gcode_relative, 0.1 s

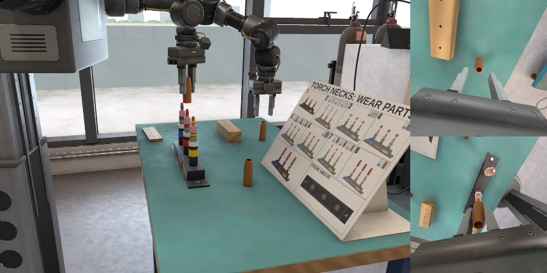R 375 60 240, 0 -1 -100, -68 -73 1, 25. L 663 287 110, 0 0 -100, 98 19 0, 46. Base. Camera 360 -921 414, 7 95 -31, 100 -7 1

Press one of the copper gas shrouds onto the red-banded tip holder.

T1 G91 G1 X0.4 Y-0.1 Z-2.9 A0.0 B0.0 C0.0 S13.5
T2 G91 G1 X-0.5 Y-0.1 Z-2.6
